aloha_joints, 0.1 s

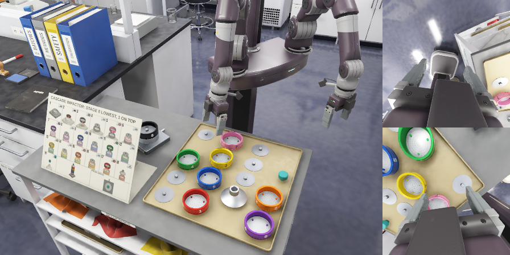R joints 46 -8 54 119 -45 11 89, 209 -386 97, -2 -18 -98, -100 2 1, 94. L joints -22 32 21 91 0 36 22, 449 36 107, 0 0 -100, 0 -100 0, 94. Torso joints 706. Base. Camera 1050 -918 877, -70 36 -62, 49 87 -4
[-0.376, 0.560, 0.368, 1.593, -0.001, 0.622, 0.377, 1.00, 0.807, -0.132, 0.939, 2.083, -0.784, 0.187, 1.550, 1.00, 0.706, 0.000, 0.000, 0.000]

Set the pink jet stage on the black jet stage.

[-0.376, 0.583, 0.307, 1.633, 0.000, 0.620, 0.376, 1.00, 0.551, -0.189, 1.021, 2.072, -0.911, 0.218, 1.926, 1.00, 0.702, 0.000, 0.000, 0.000]
